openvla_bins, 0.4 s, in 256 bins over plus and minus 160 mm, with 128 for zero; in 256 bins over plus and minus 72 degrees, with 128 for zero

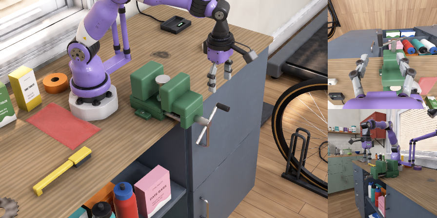R 150 -72 1172, 7 78 62, -63 51 -58, 60. Camera 1697, -6 -79 -61

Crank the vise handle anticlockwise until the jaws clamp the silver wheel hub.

144 174 157 135 125 130 187
